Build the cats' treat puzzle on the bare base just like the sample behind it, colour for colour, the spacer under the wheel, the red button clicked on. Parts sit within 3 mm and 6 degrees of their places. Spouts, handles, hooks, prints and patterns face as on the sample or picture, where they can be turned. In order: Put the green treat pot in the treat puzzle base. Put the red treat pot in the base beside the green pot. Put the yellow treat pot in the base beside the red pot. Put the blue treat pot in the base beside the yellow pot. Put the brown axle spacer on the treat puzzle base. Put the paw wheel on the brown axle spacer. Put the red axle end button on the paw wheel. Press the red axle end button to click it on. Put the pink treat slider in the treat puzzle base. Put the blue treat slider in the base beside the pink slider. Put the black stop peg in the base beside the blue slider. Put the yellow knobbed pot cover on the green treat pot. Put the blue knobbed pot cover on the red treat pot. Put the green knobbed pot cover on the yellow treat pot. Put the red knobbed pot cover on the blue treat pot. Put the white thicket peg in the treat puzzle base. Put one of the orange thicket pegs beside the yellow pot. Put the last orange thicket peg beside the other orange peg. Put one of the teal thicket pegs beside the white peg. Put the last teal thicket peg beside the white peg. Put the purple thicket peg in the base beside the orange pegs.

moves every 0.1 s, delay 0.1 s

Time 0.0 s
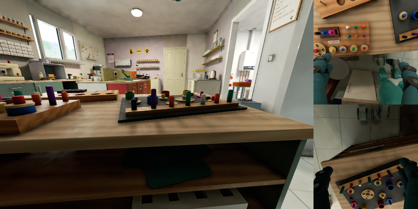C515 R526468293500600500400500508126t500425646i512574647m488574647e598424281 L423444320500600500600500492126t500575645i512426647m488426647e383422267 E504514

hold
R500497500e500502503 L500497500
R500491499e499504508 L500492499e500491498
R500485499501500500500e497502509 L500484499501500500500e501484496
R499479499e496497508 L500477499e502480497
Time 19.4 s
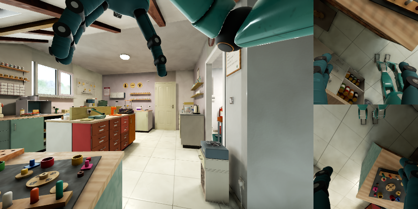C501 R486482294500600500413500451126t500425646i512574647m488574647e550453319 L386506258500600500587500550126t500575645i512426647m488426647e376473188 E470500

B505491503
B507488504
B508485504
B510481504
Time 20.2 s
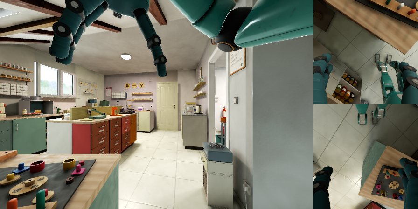C501 R486482294500600500413500451126t500425646i512574647m488574647e550453321 L386506258500600500587500550126t500575645i512426647m488426647e377473189 E470500

B518468508
B519467509
B520465510
B520463510
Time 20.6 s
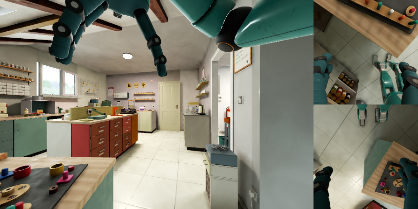C501 R486482294500600500413500451126t500425646i512574647m488574647e550453321 L386506258500600500587500550126t500575645i512426647m488426647e377473189 E470500

B521462510
B521462510
B522462510
B522462510
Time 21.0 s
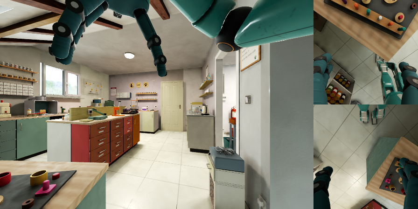C501 R486482294500600500413500451126t500425646i512574647m488574647e550453321 L386506258500600500587500550126t500575645i512426647m488426647e377473189 E470500

B521462510
B521463510
B520464510
B519465509
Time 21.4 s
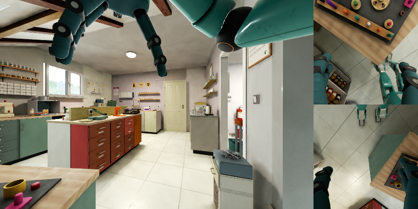C501 R486482294500600500413500451126t500425646i512574647m488574647e550453321 L386506258500600500587500550126t500575645i512426647m488426647e377473189 E470500

B518467509
B518469508
B517470508
B515473507
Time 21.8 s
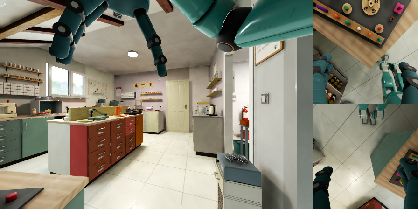C501 R486482294500600500413500451126t500425646i512574647m488574647e550453321 L386506258500600500587500550126t500575645i512426647m488426647e377473189 E470500

B513476507
B512479506
B510482505
B508485504
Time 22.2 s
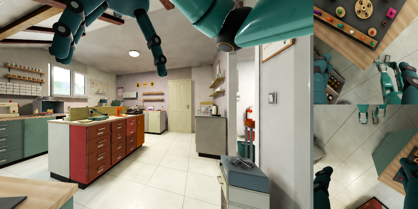C501 R486482294500600500413500451126t500425646i512574647m488574647e550453320 L386506258500600500587500550126t500575645i512426647m488426647e376473188 E470500

B506488503
B505492502
B503496501
hold
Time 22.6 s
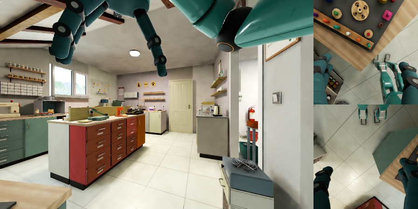C501 R486482294500600500413500451126t500425646i512574647m488574647e549453319 L386506258500600500587500550126t500575645i512426647m488426647e376473188 E470500

B500498502
B501496504
B503493507
B504491509
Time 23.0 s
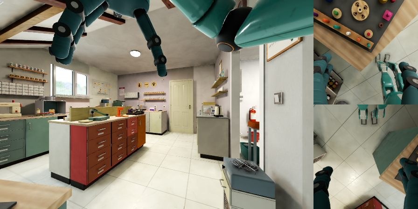C500 R486482294500600500413500451126t500425646i512574647m488574647e549453320 L386506258500600500587500550126t500575645i512426647m488426647e376473188 E470500

B505489512
B506486514
B507484516
B508482518
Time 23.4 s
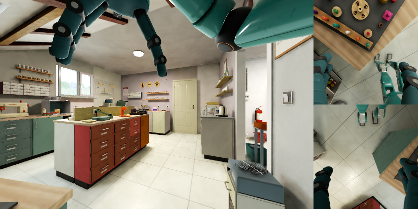C500 R486482294500600500413500451126t500425646i512574647m488574647e550453319 L386506258500600500587500550126t500575645i512426647m488426647e376473188 E470500

B509480521
B510478524
B511477525
B512475527
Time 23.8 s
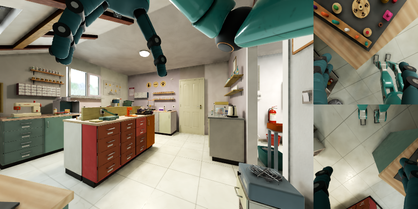C501 R486482294500600500413500451126t500425646i512574647m488574647e549453321 L386506258500600500587500550126t500575645i512426647m488426647e377473188 E470500

B513473529
B513471531
B514470532
B515468534
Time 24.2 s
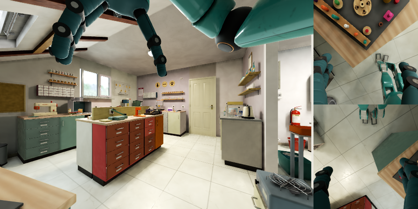C501 R486482294500600500413500451126t500425646i512574647m488574647e549453321 L386506258500600500587500550126t500575645i512426647m488426647e377473187 E470500

B516467536
B516466537
B516465537
B517464538
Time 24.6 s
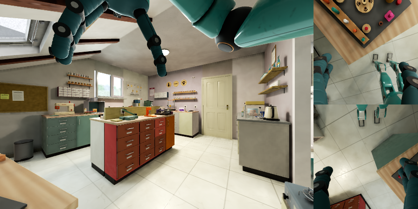C501 R486482294500600500413500451126t500425646i512574647m488574647e549453321 L386506258500600500587500550126t500575645i512426647m488426647e378473187 E470500

B518463540
B518462541
B518461541
B518461541
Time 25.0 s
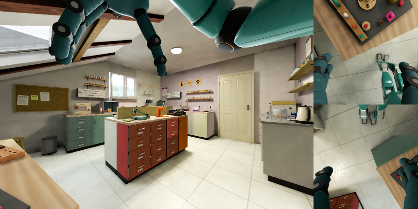C501 R486482294500600500413500451126t500425646i512574647m488574647e549453322 L386506258500600500587500550126t500575645i512426647m488426647e378473187 E470500

B519461542
B519461542
B519461542
B519461542
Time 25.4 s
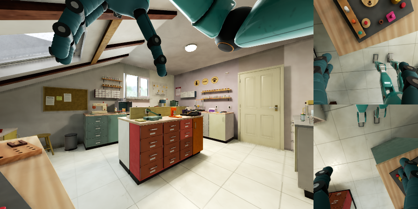C501 R486482294500600500413500451126t500425646i512574647m488574647e549453322 L386506258500600500587500550126t500575645i512426647m488426647e378473187 E470500

B518461542
B518461542
B518462541
B518463540
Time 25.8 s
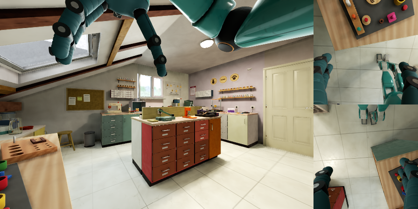C500 R486482294500600500413500451126t500425646i512574647m488574647e549453322 L386506258500600500587500550126t500575645i512426647m488426647e378473187 E470500

B517463539
B517464538
B517465537
B516467536
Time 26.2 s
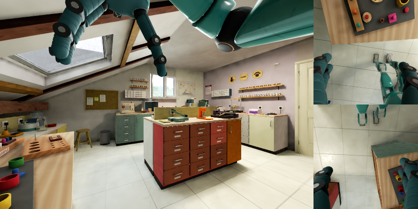C501 R486482294500600500413500451126t500425646i512574647m488574647e549453321 L386506258500600500587500550126t500575645i512426647m488426647e377473187 E470500

B515468535
B514469533
B514470531
B513472530
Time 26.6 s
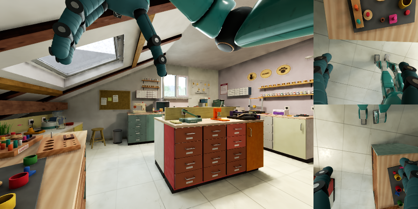C501 R486482294500600500413500451126t500425646i512574647m488574647e549453321 L386506258500600500587500550126t500575645i512426647m488426647e377473187 E470500

B512474528
B511476526
B510478524
B509479522
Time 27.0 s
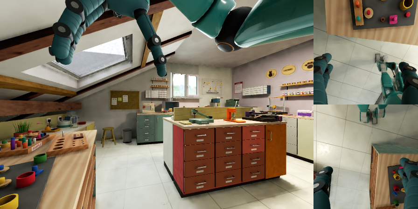C501 R486482294500600500413500451126t500425646i512574647m488574647e549453320 L386506258500600500587500550126t500575645i512426647m488426647e377473187 E470500

B508481520
B508484518
B507486515
B505488512
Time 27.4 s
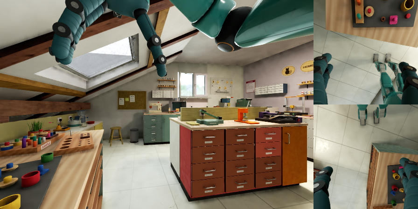C501 R486482294500600500413500451126t500425646i512574647m488574647e549453320 L386506258500600500587500550126t500575645i512426647m488426647e376473187 E470500

B504490510
B503492508
B502495506
B501497503
